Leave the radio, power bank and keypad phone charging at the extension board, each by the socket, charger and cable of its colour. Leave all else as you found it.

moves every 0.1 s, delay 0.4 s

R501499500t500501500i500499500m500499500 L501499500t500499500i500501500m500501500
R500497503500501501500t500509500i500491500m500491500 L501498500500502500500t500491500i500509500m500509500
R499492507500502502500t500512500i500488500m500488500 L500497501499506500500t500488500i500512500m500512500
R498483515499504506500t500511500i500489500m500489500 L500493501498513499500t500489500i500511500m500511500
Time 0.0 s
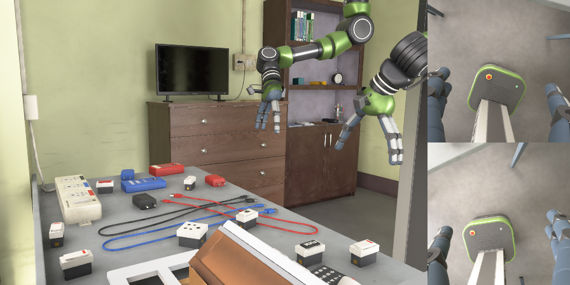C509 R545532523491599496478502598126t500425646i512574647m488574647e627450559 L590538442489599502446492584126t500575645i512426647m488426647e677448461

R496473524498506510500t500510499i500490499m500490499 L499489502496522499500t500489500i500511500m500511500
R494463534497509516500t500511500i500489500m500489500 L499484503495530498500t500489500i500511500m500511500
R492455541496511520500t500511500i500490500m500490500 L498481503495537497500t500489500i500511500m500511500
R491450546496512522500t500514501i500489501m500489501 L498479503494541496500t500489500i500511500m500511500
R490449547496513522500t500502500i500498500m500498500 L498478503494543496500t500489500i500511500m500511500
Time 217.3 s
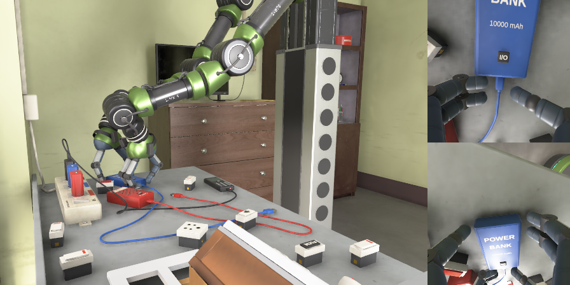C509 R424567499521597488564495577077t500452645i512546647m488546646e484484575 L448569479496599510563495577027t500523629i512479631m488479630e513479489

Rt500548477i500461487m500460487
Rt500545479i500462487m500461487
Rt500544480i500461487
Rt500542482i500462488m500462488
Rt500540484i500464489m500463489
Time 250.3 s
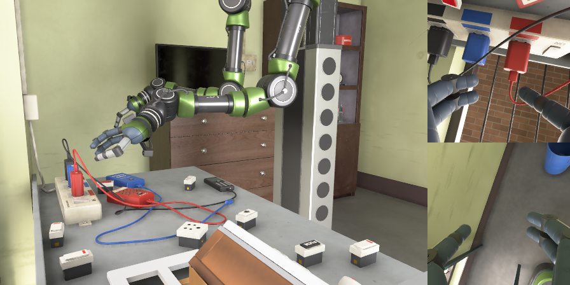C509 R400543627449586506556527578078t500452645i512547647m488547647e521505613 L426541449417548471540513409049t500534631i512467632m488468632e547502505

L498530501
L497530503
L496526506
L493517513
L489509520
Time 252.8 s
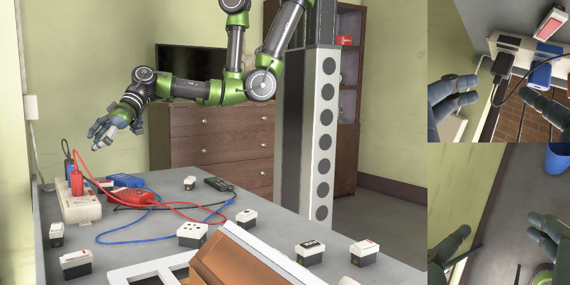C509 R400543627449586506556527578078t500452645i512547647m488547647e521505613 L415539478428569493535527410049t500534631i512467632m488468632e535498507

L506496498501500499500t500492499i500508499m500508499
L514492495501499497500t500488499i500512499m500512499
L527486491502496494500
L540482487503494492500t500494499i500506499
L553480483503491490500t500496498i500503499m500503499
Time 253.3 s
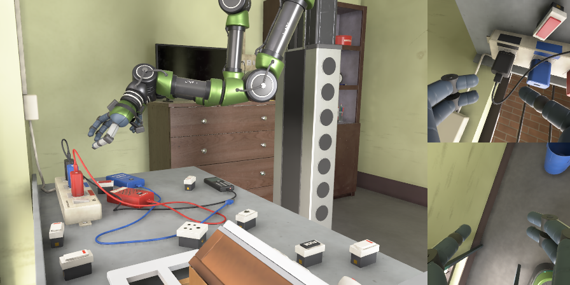C509 R400543627449586506556527578078t500452645i512547647m488547647e521505613 L415538478428569493535527410049t500534631i512467632m488468632e535498507

L563480479502489489500t500488493i500509496m500508496
L569485477500487490500t500496498i500503499m500503499
L571490476499486492500t500491495i500508497m500508497
L573498476499486494500t500505504i500498502m500498502
L573505476499487495500m500497502
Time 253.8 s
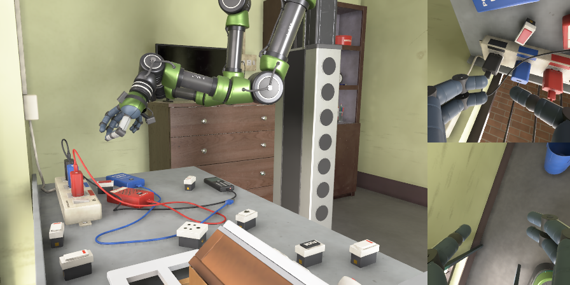C509 R400543627449586506556527578078t500452645i512547647m488547647e521505613 L427533474435575491543526413026t500522629i512479631m488479631e540500507

L572512476502487493500
L570518476505488491500
L568523476510488486500t500501500
L566529476514489483500
L563534477516490479500
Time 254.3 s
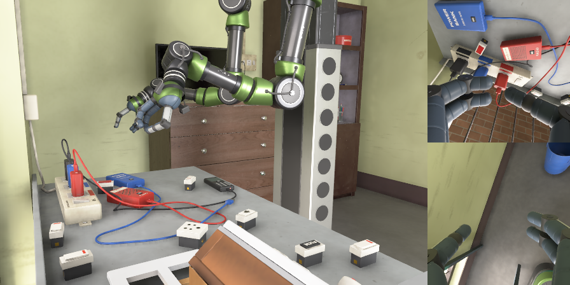C509 R400543627449586506556527578078t500452645i512547647m488547647e521505613 L457529464447582479561520423017t500517628i512483630m488483630e557504508

L561538478517491478500
L556541480516491478500
L550543482514491480500
L540541486510493484500
L530536489506495489500
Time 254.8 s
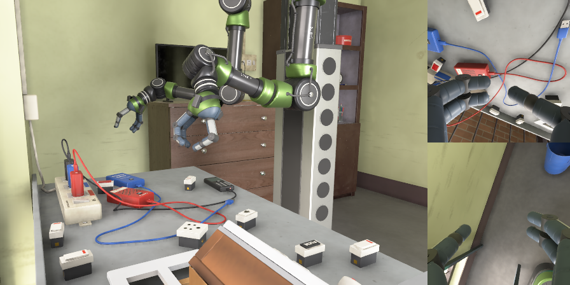C509 R400543627449586506556527578078t500452645i512547647m488547647e520505613 L487540454467593485576517437021t500520629i512482631m488481630e567505510

L518527494503497493500
L510518497
L504509499
hold
hold
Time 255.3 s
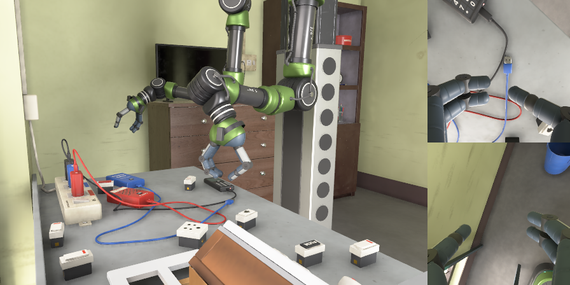C509 R400543627449586506556527578078t500452645i512547647m488547647e520505613 L507558447494600502586506449021t500520629i512482631m488481630e564505507

hold
L499504500501498499500
L499508500503497497500
L498514499505496495500
L498518499506495493500
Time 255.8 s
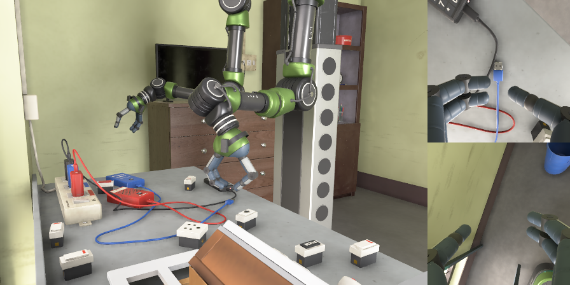C509 R400543627449586506556527578078t500452645i512547647m488547647e521505613 L509563446497600503587504450021t500520629i512482631m488481630e564505507

L499518500505495494500
L500515500
L501510500
L501506500
hold
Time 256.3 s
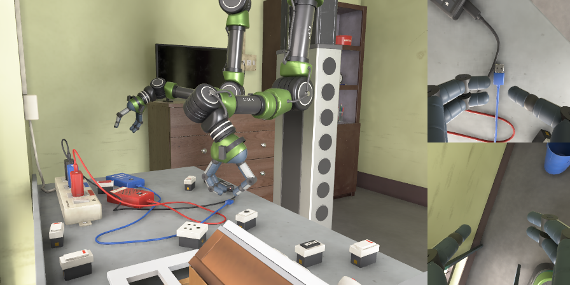C509 R400543627449586506556527578078t500452645i512547647m488547647e521505613 L509566446501600507588502453021t500520629i512482631m488481630e560504503

hold
hold
Lt500496500i500504500m500504500
Lt500495500i500505500m500505500
Lt500495500i500505500m500505500
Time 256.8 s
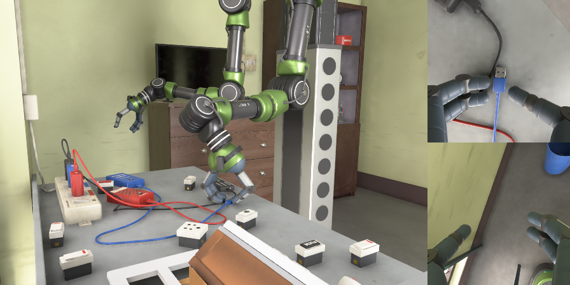C509 R400543627449586506556527578078t500452645i512547647m488547647e521505613 L509571446505599510590500457021t500520629i512482631m488481630e557504501

Lt500495500i500505500m500505500
Lt500495500i500505500m500505500
Lt500501500i500500499m500505500
Lt500501500i500499499m500505500
Lm500505500
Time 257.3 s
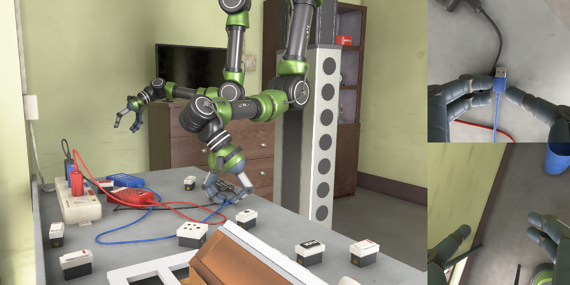C509 R400543627449586506556527578078t500452645i512547647m488547647e521505613 L508571446505599510590500457014t500516629i512485631m488485630e557504501

Lm500505500
Lt500497498i500502499m500501499
Lt500495497i500504499m500502498
Lt500494497
Lt500497499m500501499
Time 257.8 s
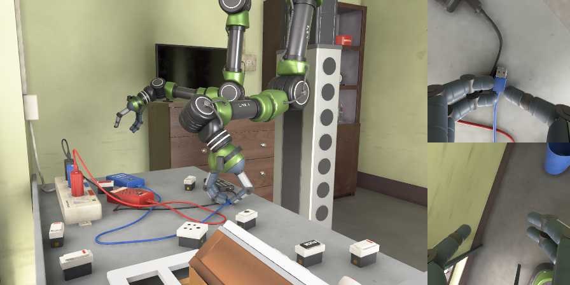C509 R400543627449586506556527578078t500452645i512547647m488547647e521505613 L508571446505599510590500457008t500515630i512486630m488492631e557504501

Lm500502499
Lt500498500i500503499
Lt500497499
L501501500501500500500i500504498m500503498
Lt500496498i500505498m500504498
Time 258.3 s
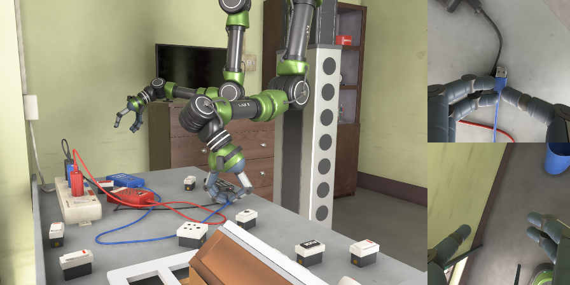C509 R400543627449586506556527578078t500452645i512547647m488547647e521505613 L508571446505599510590500457004t500511628i512488630m488493630e557504501

hold
Lt500495498
hold
L501500501t500494497i500506497m500505497
L501498501i500507497m500506497
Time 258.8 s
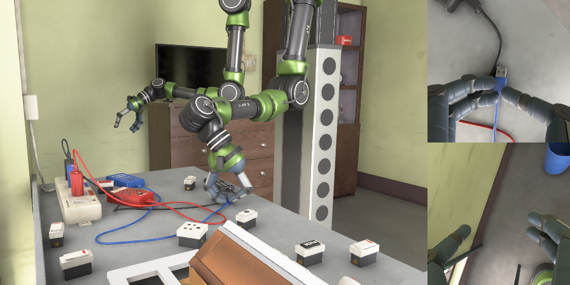C509 R400543627449586506556527578078t500452645i512547647m488547647e521505613 L508571446505599511590500457004t500511628i512487630m488493630e557504501

L501493501499501501500t500493496i500508496m500506496
L501486500497502502500t500492496m500507496
L501482500496504504500t500492495
L501481501496505505500t500491495i500509496
L501485501497504505500t500490494i500509495m500508495
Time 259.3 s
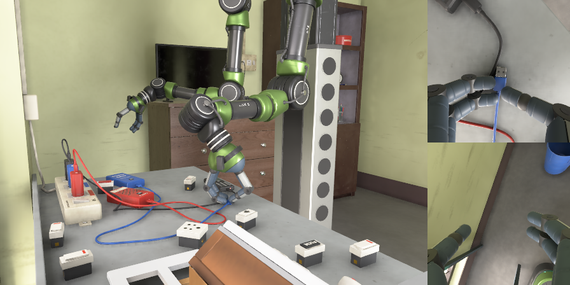C509 R400543627449586506556527578078t500452645i512547647m488547647e521505613 L509571446505599511590500457004t500511628i512487631m488493630e557504501

L501491501
L501496500499501501500
Lt500489493i500510494m500509494
hold
Lt500488492i500511494m500510494
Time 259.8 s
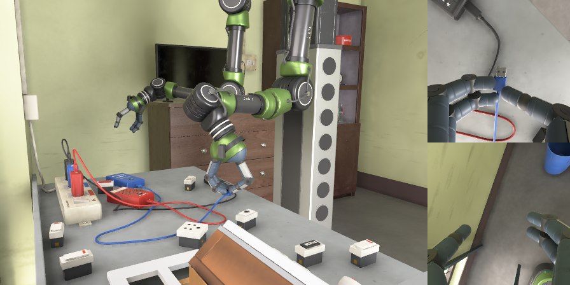C509 R400543627449586506556527578078t500452645i512547647m488547647e521505613 L509565446501600506588502453003t500511628i512488631m488493631e561505504

L500499501
L497494501498500502500t500487491i500512493m500511493
L491487502497501505500
L482476503493503509500
L473466505490505513500t500486490i500513492m500512492
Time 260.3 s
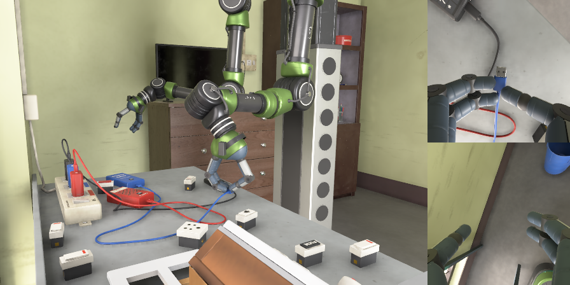C509 R400543627449586506556527578078t500452645i512547647m488547647e521505613 L509564446500600505587503451003t500511628i512488631m488493631e562505505

L463456506485506518500
L455450507483507521500
L449448508481508523500t500484489i500514492m500513492
L444450508481508522500
L441454509483509519500t500484488i500515491m500514491
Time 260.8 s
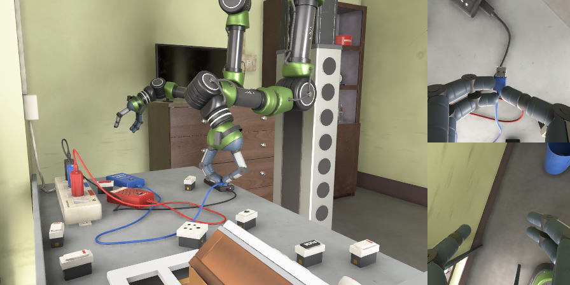C509 R400543627449586506556527578078t500452645i512547647m488547647e521505613 L503557447491600498585507449003t500511628i512488631m488493631e563505507

L438458508486509516500
L434463508489510512500t500483487i500516490m500514490
L432468508491510510500
L429476509491511510500
L429484509489510512500t500482486i500517490m500515489
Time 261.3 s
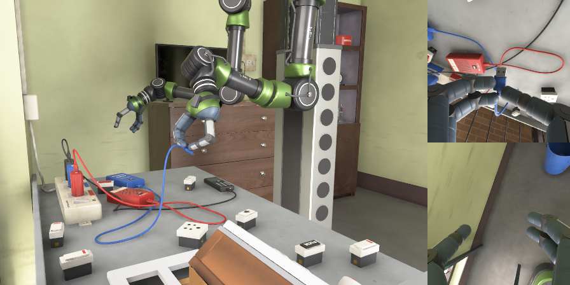C509 R400543627449586506556527578078t500452645i512547647m488547647e521505613 L480536449461589475575516436003t500511628i512488631m488493631e565505509

L430493509485509517500
L432501508480508522500t500481485i500518489m500516489
L435510508476506526500
L438516508473505529500t500480484i500518488m500517488
L444525509474504528500
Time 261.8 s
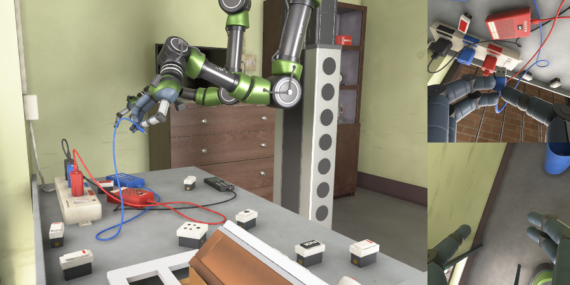C509 R400543627449586506556527578078t500452645i512547647m488547647e521505613 L450523452443576469562516424003t500511628i512488631m488493631e550503506

L451530509476503526500
L462533508481503520500t500479483i500519488m500518487
L472532506485502515500
L485526504491502509500t500478482i500520487m500518486
L494517502
